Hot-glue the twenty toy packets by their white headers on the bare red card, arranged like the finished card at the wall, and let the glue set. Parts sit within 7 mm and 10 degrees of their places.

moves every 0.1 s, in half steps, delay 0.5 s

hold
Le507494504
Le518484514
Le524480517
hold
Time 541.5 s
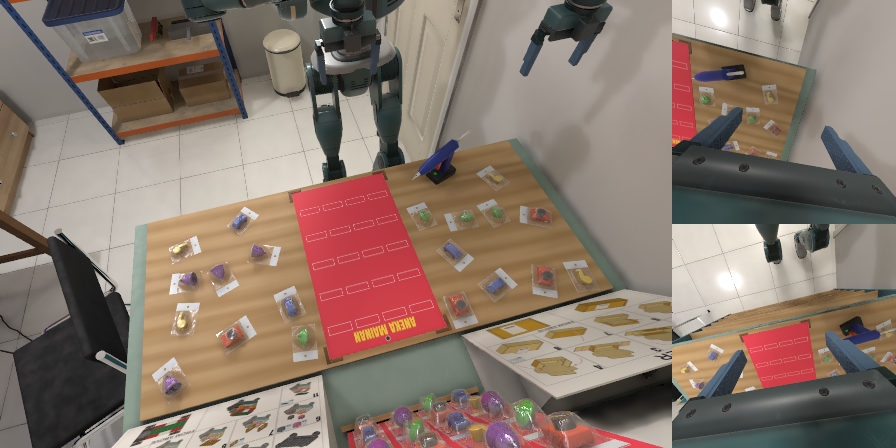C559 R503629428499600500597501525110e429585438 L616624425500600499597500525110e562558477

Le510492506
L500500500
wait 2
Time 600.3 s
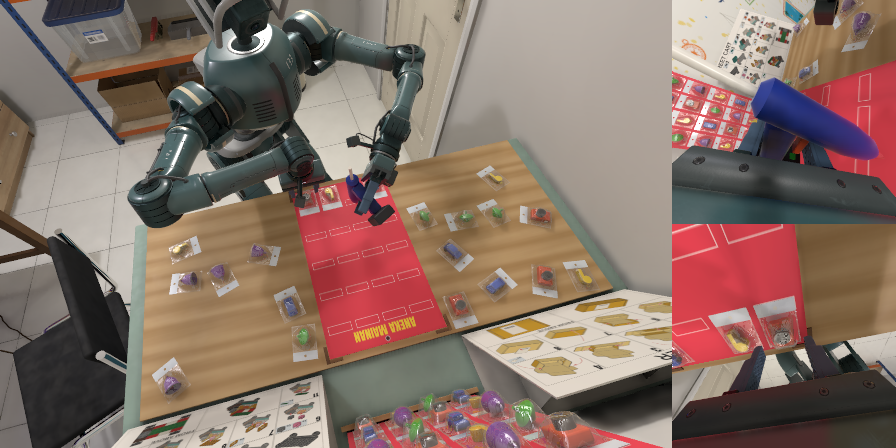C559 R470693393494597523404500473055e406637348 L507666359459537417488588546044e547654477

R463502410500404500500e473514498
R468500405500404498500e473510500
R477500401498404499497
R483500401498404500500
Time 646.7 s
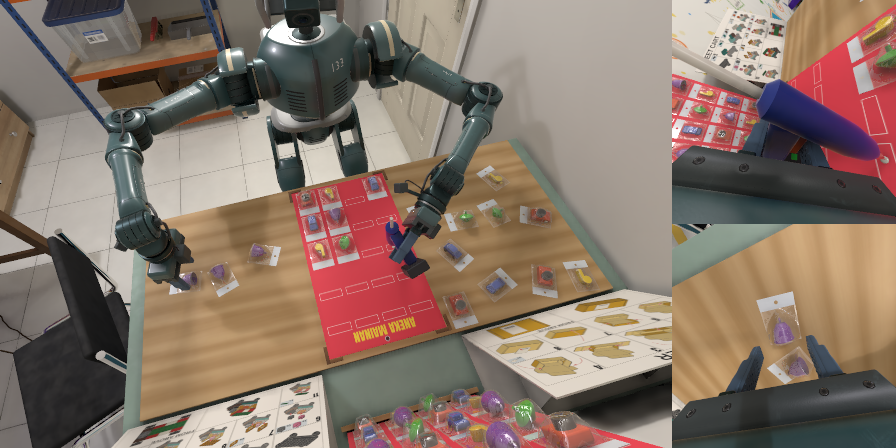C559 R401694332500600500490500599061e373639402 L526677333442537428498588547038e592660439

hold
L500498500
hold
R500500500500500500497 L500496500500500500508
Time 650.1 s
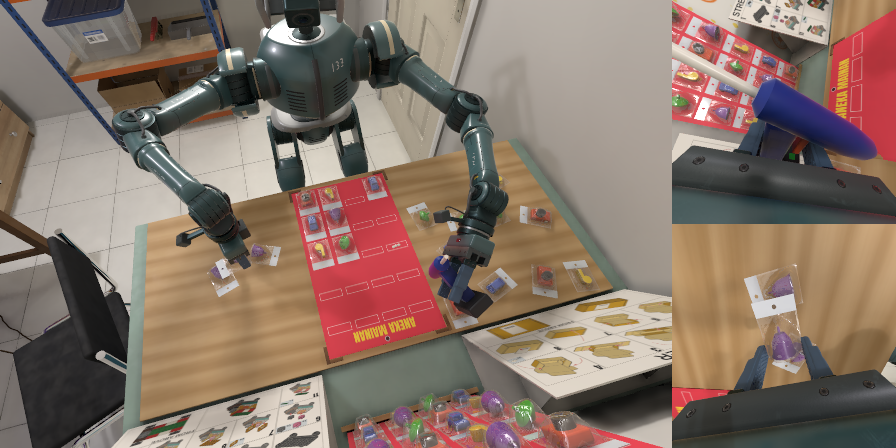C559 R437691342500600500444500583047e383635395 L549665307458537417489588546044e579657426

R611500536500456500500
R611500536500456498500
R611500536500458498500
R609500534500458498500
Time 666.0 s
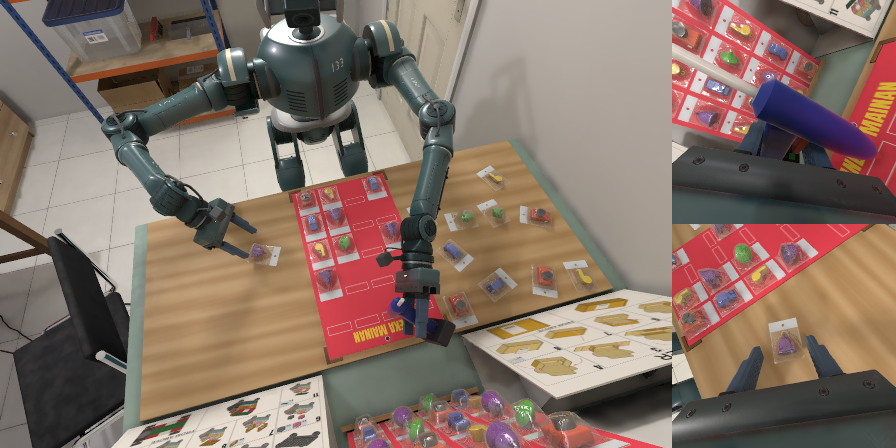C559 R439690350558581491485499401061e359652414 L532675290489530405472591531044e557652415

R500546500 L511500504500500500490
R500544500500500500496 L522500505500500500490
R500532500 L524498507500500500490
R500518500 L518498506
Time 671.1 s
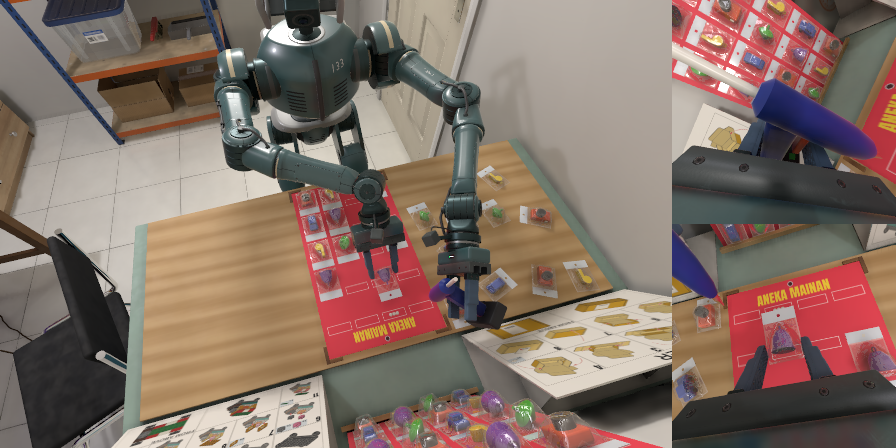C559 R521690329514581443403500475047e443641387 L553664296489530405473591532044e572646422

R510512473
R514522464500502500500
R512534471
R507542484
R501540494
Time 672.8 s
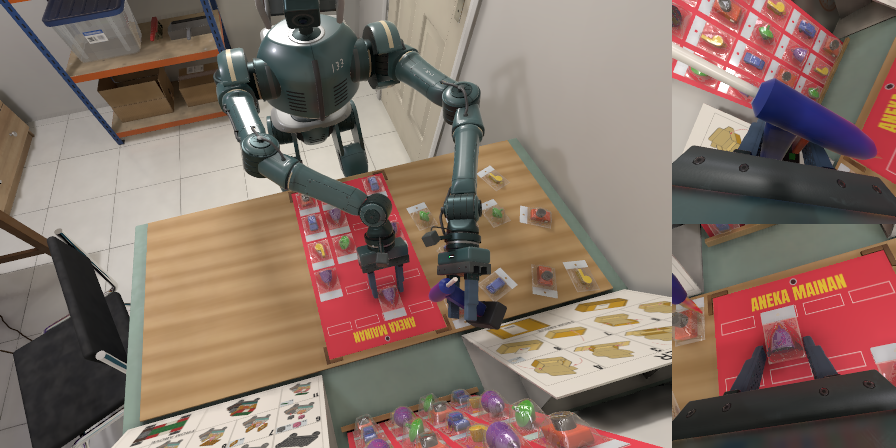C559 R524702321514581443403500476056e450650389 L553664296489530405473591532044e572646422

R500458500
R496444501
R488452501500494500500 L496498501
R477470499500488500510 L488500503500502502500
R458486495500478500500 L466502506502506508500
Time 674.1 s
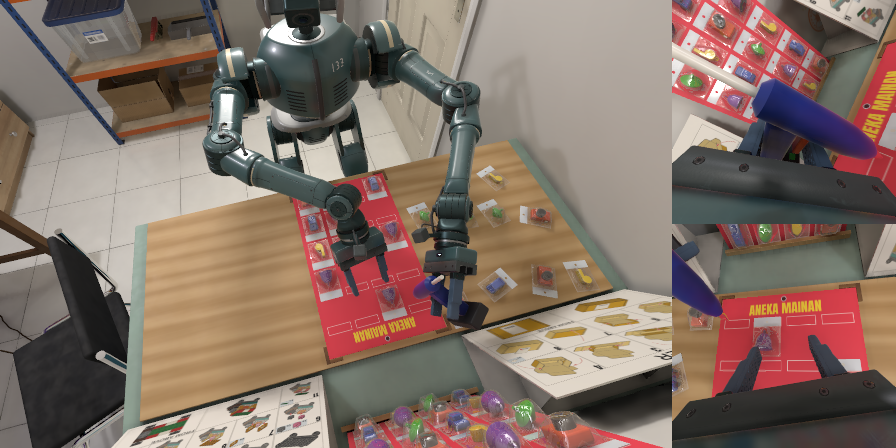C559 R511689320527580447411500454066e429642384 L543665298480531407467587536044e571645421

R406492518500458498500 L414506528513516520500
R408492517497458495500 L415506530514514517500
R411492516493458489500 L415506532514514517500
R418490517492458483500 L417506534514516517500
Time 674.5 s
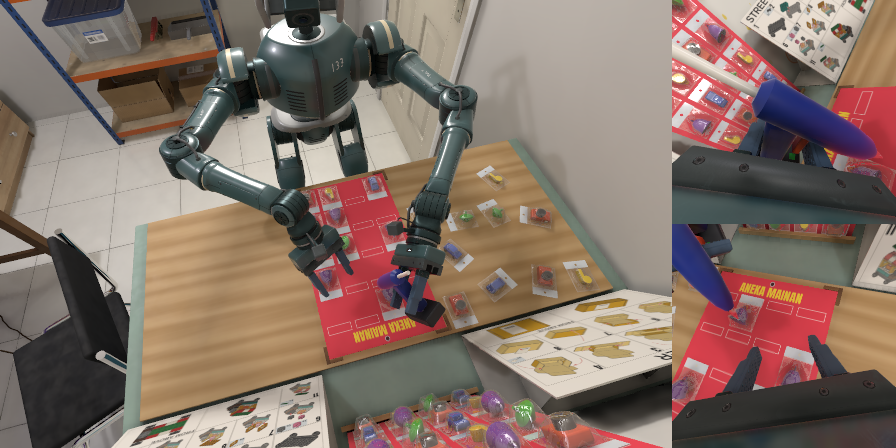C559 R492687322542581458429500429066e405644385 L523666302464533412459578546044e569647420

R423488520493458479500 L419506533516516517500
R421488524492458475500 L420508535518514516500
R417486532494458473500 L420506537518514514500
R411486539496458474500 L423506538518514514500
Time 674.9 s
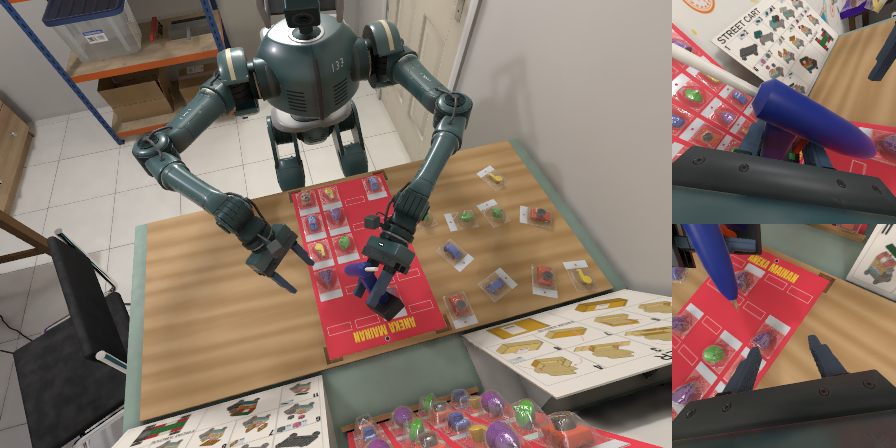C559 R472686326554579473454500411066e386649391 L504668308450535421454567559044e566650418

R409486542498458474500 L425506540518514514500
R411488541500462475500e482506519 L428506541519514512500
R420492537501468479500 L428506541519514512500
R443494528503476487500 L429506541519514512500
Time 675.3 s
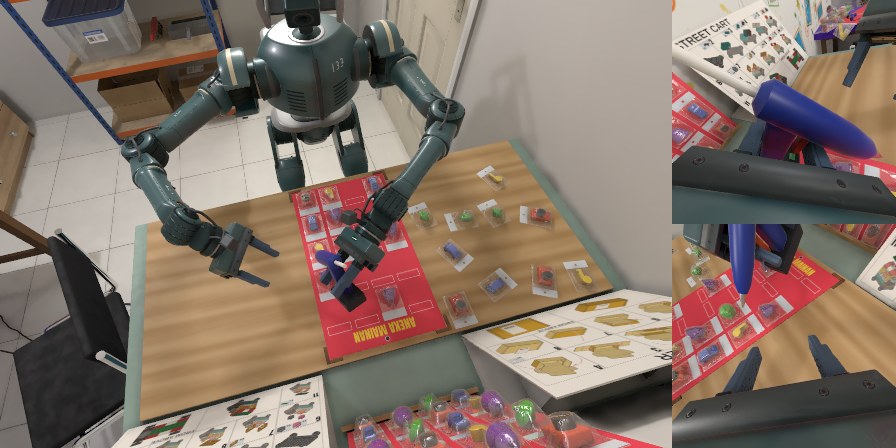C559 R454683330572569488484500401066e373656399 L487670315437537432454553571044e562653416

R467498518503486493500 L432506543521514510500
L432506544522514507500
R497500503 L435504546522514507500
L437506546520514508500
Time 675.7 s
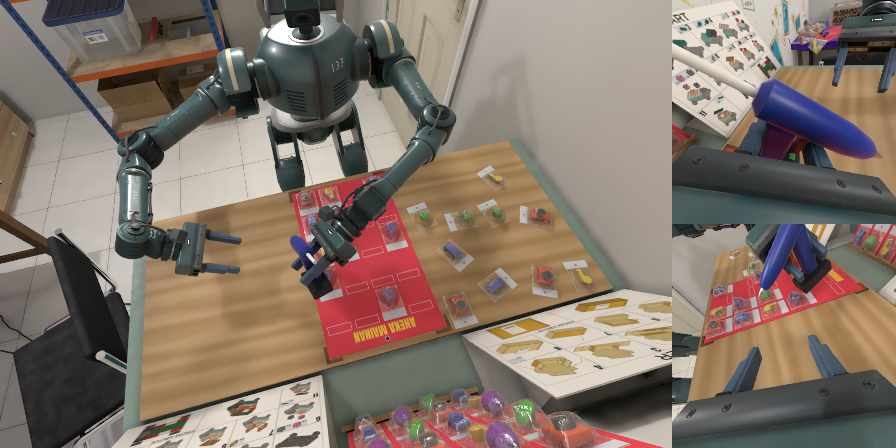C559 R434681339584553511513499401066e367660405 L470671324426539445458537582044e556656414

L441510545520512506500
L448520541517512504500
L458532532515510503500
L476542520511506502500
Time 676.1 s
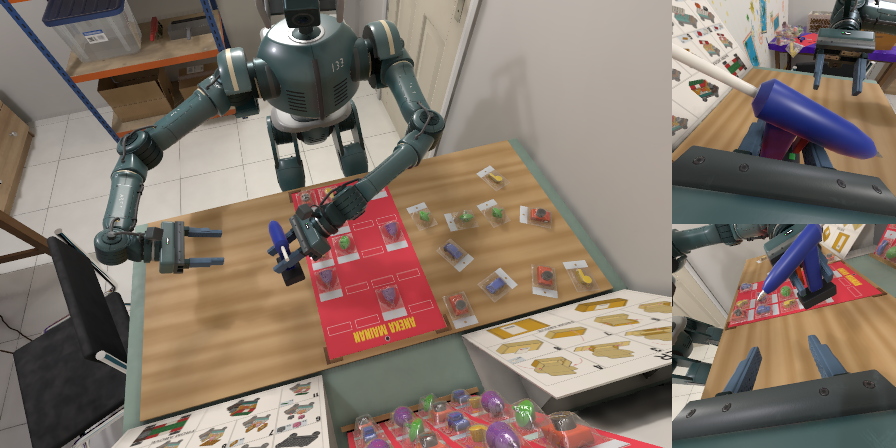C559 R426680343586547521524499403066e366660406 L455673334419541459465521591044e549658412

R500500500500498500500 L488544511
L497536505502500501500
L499522502
L500508500500500500500e500498500
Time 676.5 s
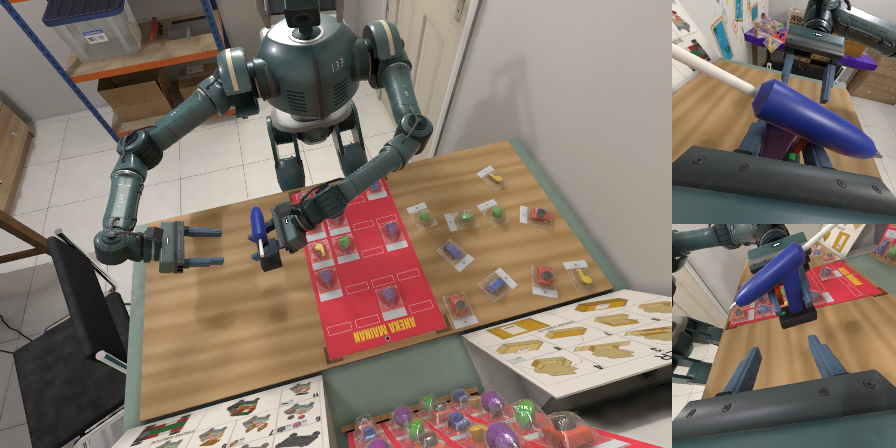C559 R426680343586547521525499403066e366660406 L442676343414543473473506596044e542660411

hold
hold
hold
hold
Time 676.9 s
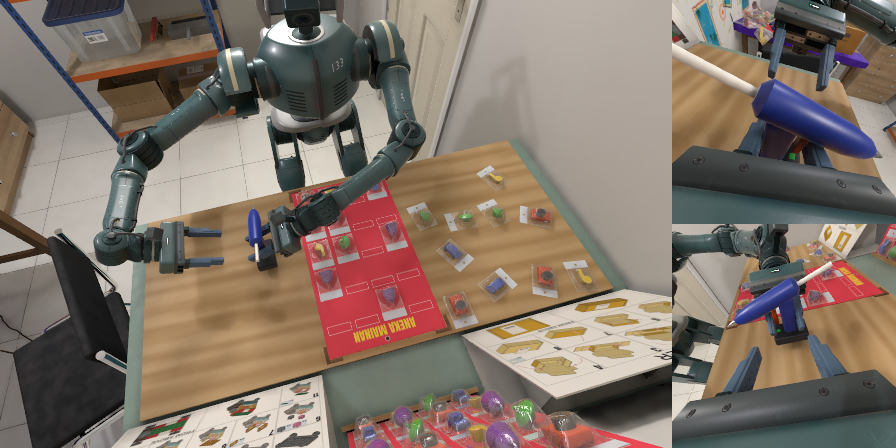C559 R426680343585547522525500403066e367660405 L439685346412543478476500597044e539665412

L500502500
L500504500
L500508502
L500510502
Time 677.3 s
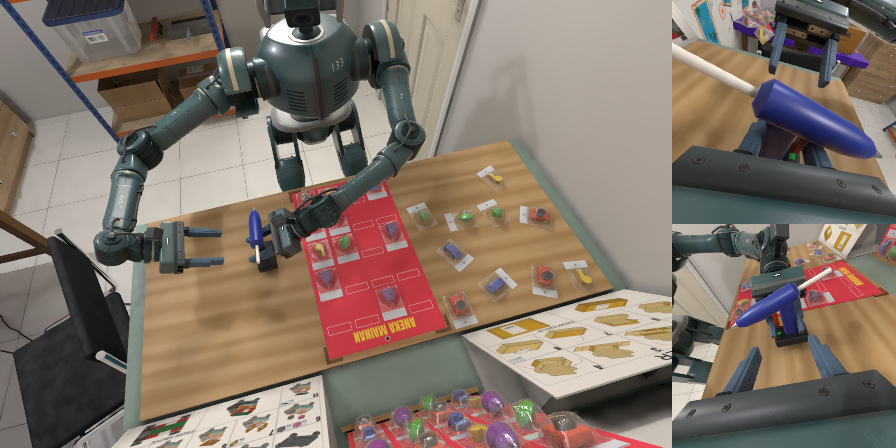C559 R426680343585547522525500403066e367660405 L439686346412543478476500597044e539665412

L502512500
L502510500
L500510500
L500498500
hold
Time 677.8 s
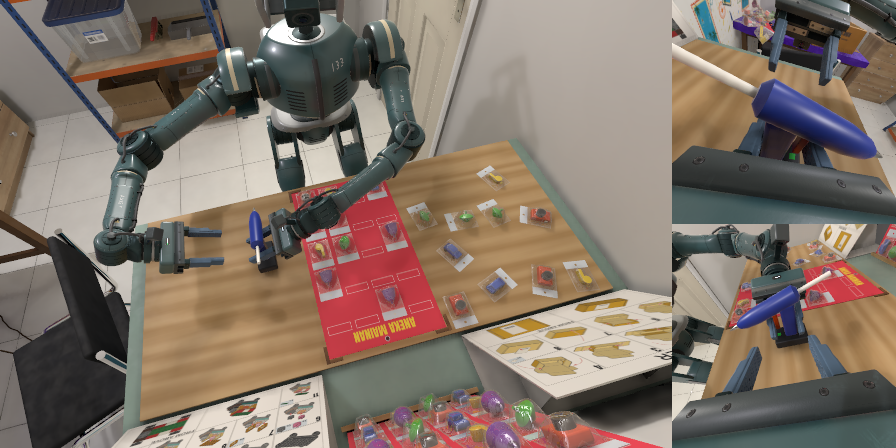C559 R426680343585547522525500403066e367660405 L439687346412543478476500597044e539666412

hold
hold
hold
hold
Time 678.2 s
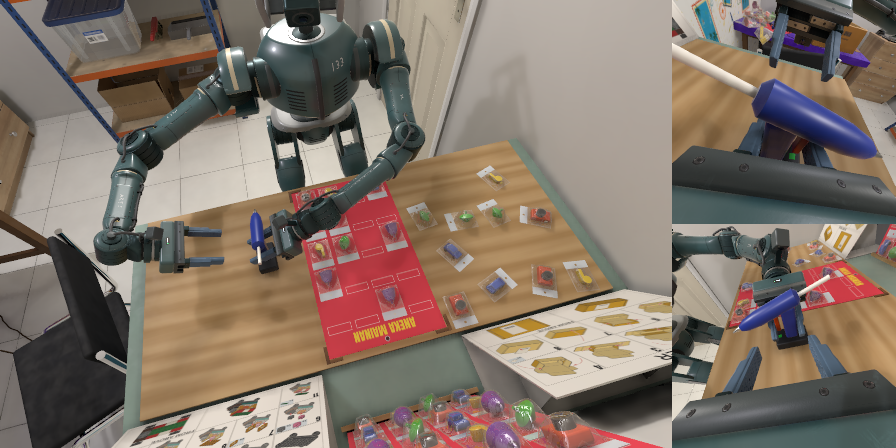C559 R426680343585547522525499403066e367660405 L439688346412542477476501597044e539667412

L500500500500500500511
hold
hold
hold
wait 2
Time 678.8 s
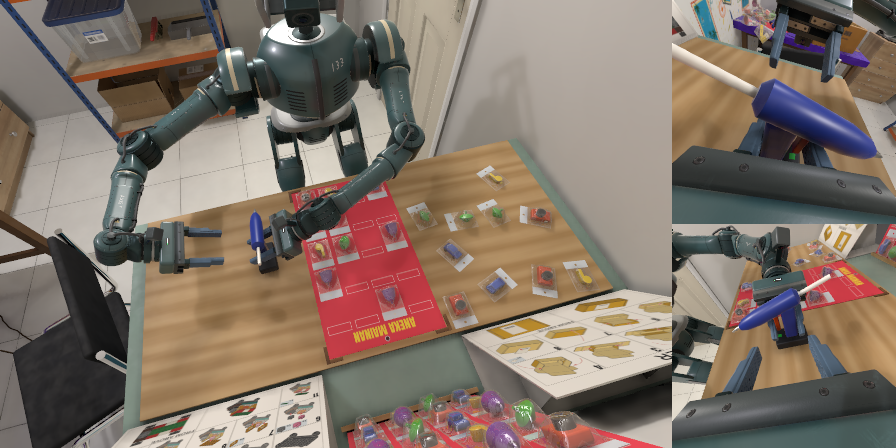C559 R426680343585547522525500403066e367660405 L439688346412543478476500597044e539667412

R506504501 L500506500
R517508502 L500512502
R532518505500498500500 L509512502
R543524508500496500500 L520504506
R539522507 L539494509
R526512504 L557488514
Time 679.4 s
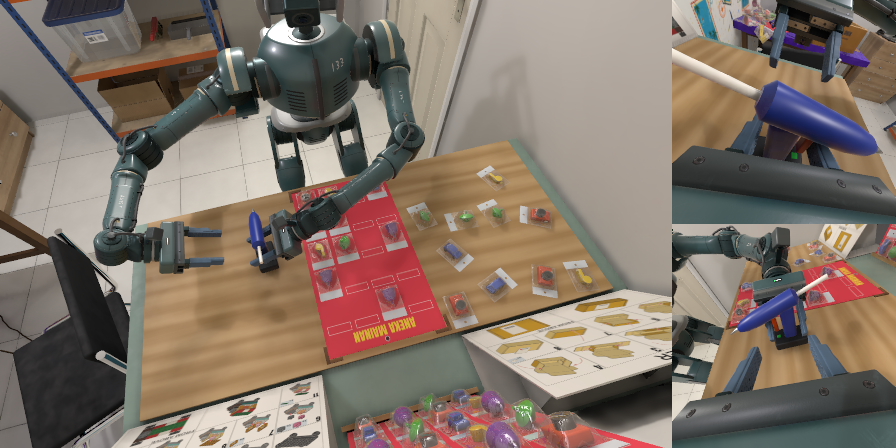C559 R426680343585547522525500403066e367660405 L439688346412543478476500597055e539667412

R511506502 L561484515
R504502501 L557478516
L557466516
L559456515
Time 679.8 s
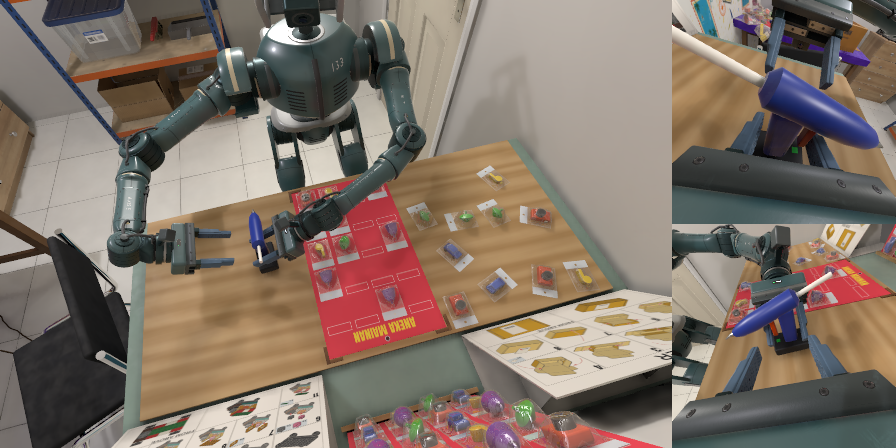C559 R432683344585547523527499404066e368662405 L441690347412543478476500597055e541668412

L548458511
L528470508
L513484503
L504494499
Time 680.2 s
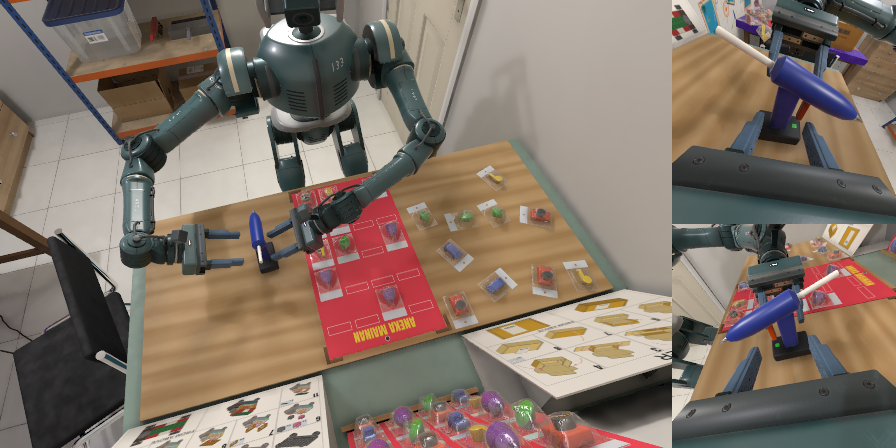C559 R435685345585547524527499404066e368663404 L453687350412543478476500597055e554666415

hold
hold
hold
R502504501502498501500
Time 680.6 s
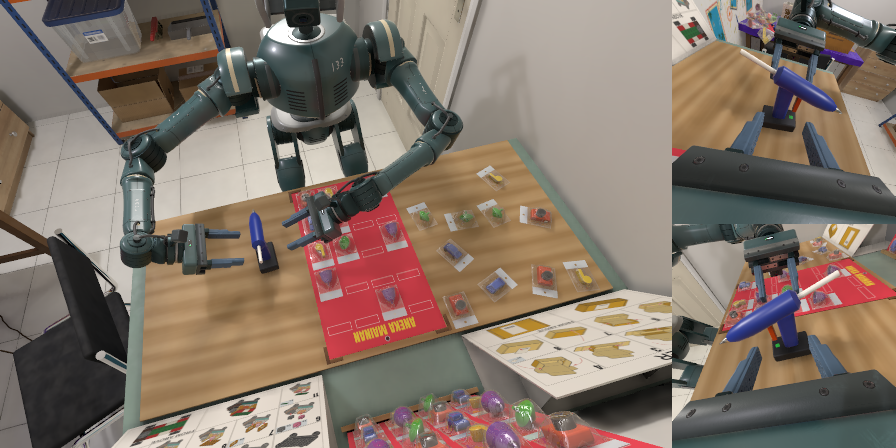C559 R435685345585547524527499404066e368663404 L463679352413543478476501597055e564662418

R505508505502496501500
R520514508
R536520512500498500500
R544524514
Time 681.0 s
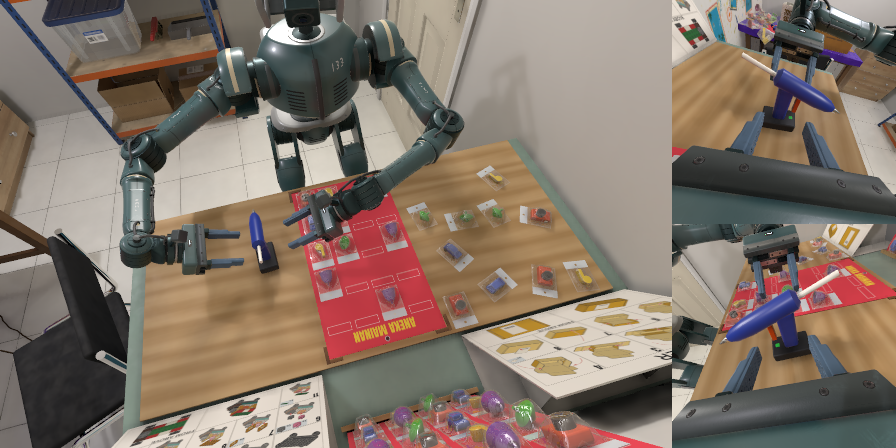C559 R435685345585547524527499404066e368663404 L463678352412543478476500597055e564662418

R548526513
R550528513
R548526513
R538522512
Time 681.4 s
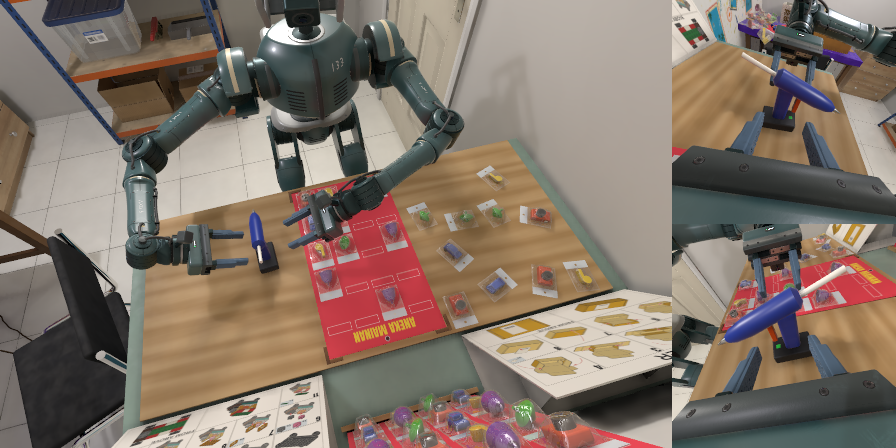C559 R438687346584547526529500404066e369663404 L463678352412543478476500597055e564662418

R524514507
R513508503
R504502501500500500497
R500500500
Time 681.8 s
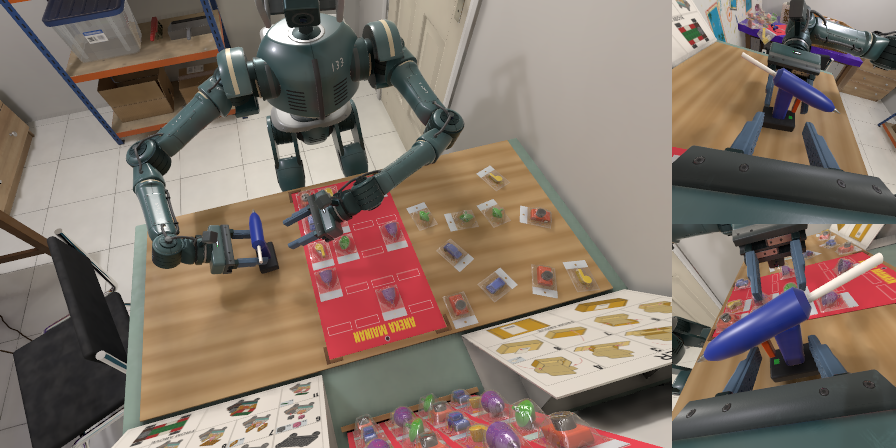C559 R449693349584547526529500404066e370666403 L463678352412543478476500597055e564662418

R500500500500500500497
hold
R500500500500500500497
hold
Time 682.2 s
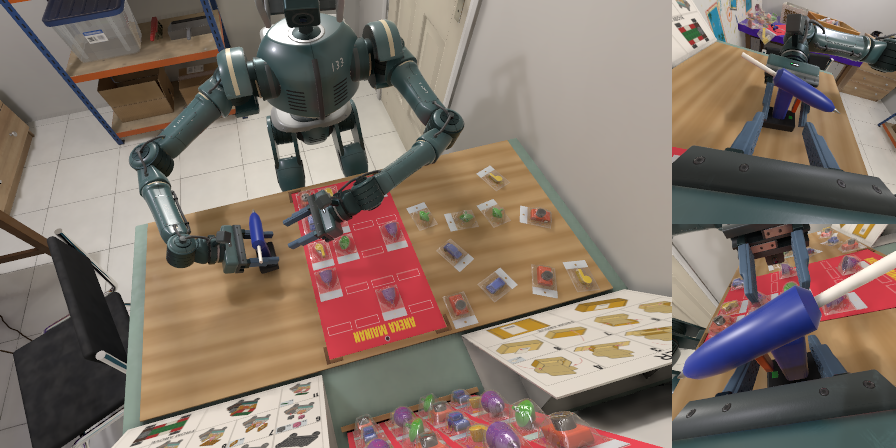C559 R454696351584547526529500404066e371668403 L463678352412543478476500597055e564662418

R500500500500500500497
hold
R500500500500500500497
hold
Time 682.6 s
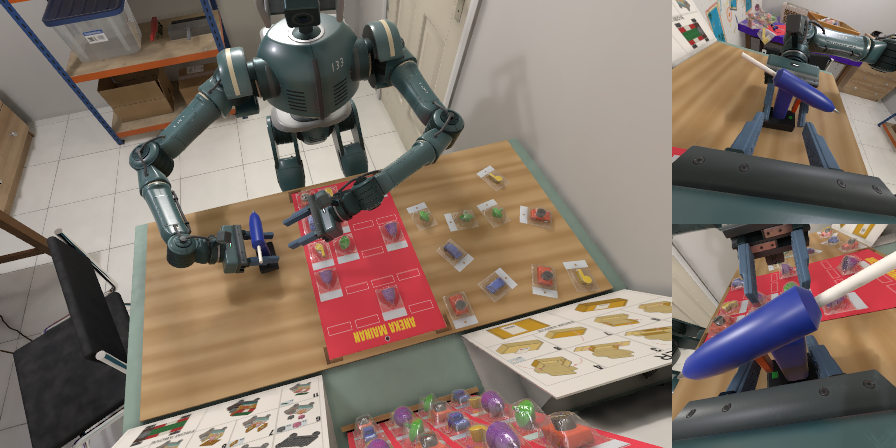C559 R454696351584547526529500404057e371668403 L463678352412543478476500597055e564662418

R498500500500500500497
hold
R500500500500500500497
hold
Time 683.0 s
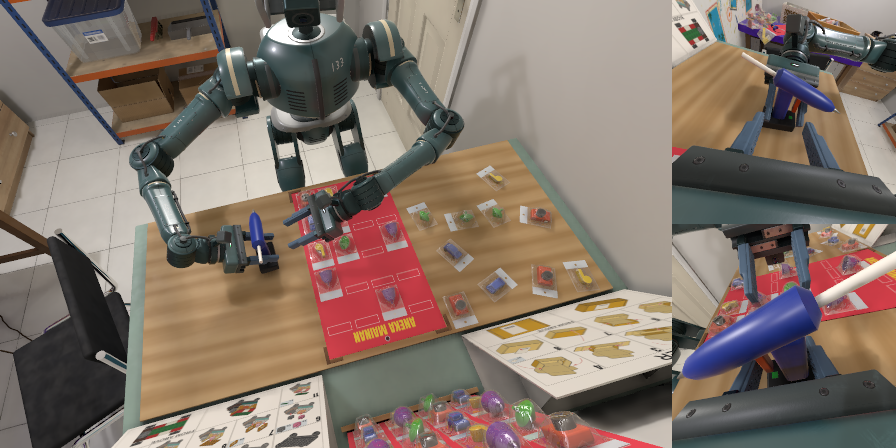C559 R454696351584547526529500404051e371668403 L463678352412543478476500597055e564662418

R500500500500500500497
hold
hold
hold
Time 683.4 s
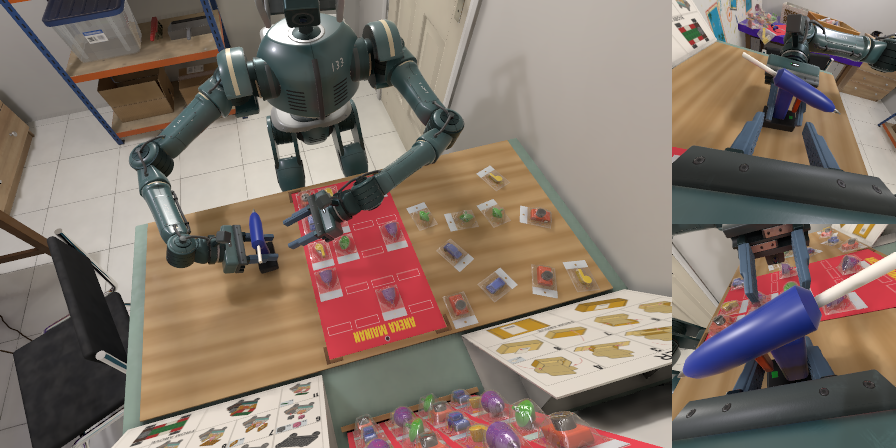C559 R453696351584547526529500404046e371668403 L463678352412543478476500597055e564662418

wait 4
R500490500 L505500503501500498500
R500476500 L515502505503500495506
R500454500 L539504507504502489500
R502442501e497472497 L563508514506502480500
R506438499 L588510518508504472500
R514446497498502499500 L606514523509504467500
R535466490491502496500 L618514524508504465500
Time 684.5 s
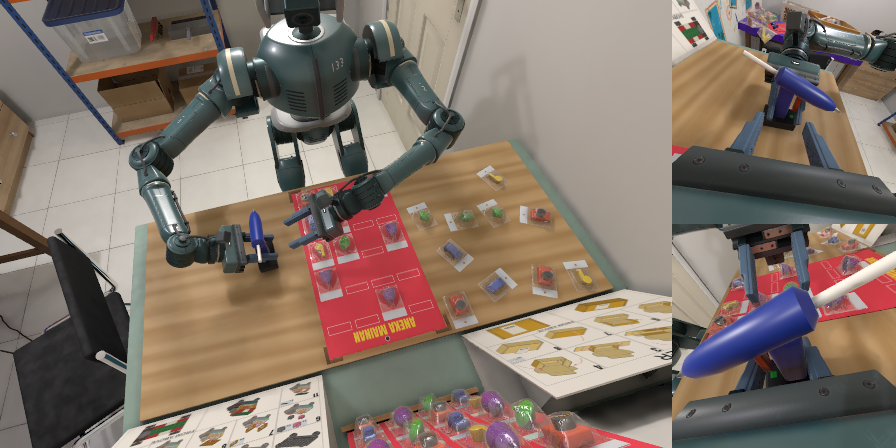C559 R453694351584547526529500404045e371667403 L464678353413544478476500597055e564662418

R556482483484504493500 L623514527508504463500e547456534
R573490477480504492500 L629512525510504463500e541456534
R580490473478506493500 L631512525510504465500e536466533
R584490472476506493500 L635514526508506463500e535472535
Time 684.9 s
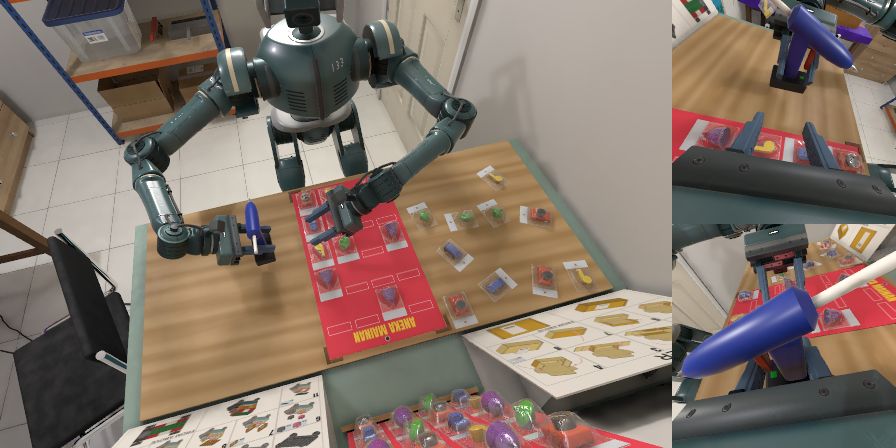C559 R454683350584547526529500404045e371663402 L480680356421559482477500597056e571656421

R584490472476508493500 L635514526508506463500e530476532
R582490471474508496500 L639512525508504463500e528476532
R581490469474508496500 L641510525508504463500
R581490469475508498500 L646510526507504461500
